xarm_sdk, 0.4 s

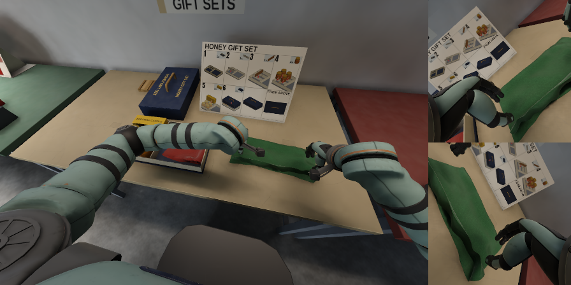R 448 -233 77, 3 -17 -99, 98 18 0, 34, tips 13 16 104, 18 62 105, 3 62 105. L 463 -2 76, -1 -14 -99, -100 7 0, 34, tips 13 -16 104, 18 -63 105, 3 -63 105. Base. Camera 162 17 512, 56 16 -81, 22 -97 -4
right.set_servo_cartesian([448.5, -233.3, 77.2, -180.0, 9.9, 100.2])
right.set_gripper_position(356)
right.move_thumb(12.8, 16.1, 104.2)
right.move_index(17.8, 62.4, 105.3)
right.move_middle(3.3, 62.4, 104.9)
left.set_servo_cartesian([463.5, -1.8, 76.3, -179.8, -7.9, -94.0])
left.set_gripper_position(362)
left.move_thumb(12.5, -15.8, 104.5)
left.move_index(17.9, -62.8, 105.2)
left.move_middle(3.3, -62.6, 105.2)
base.move(0.0, 0.0, 0.0)

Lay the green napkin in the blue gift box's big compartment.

right.set_servo_cartesian([448.4, -233.4, 81.3, -179.9, 9.9, 100.2])
right.move_thumb(12.7, 16.3, 104.2)
right.move_middle(3.1, 62.7, 104.7)
left.set_servo_cartesian([463.7, -2.5, 80.0, -179.9, -7.8, -93.9])
left.set_gripper_position(365)
left.move_thumb(12.5, -15.3, 104.5)
left.move_index(18.1, -63.4, 104.7)
left.move_middle(3.6, -63.6, 104.5)
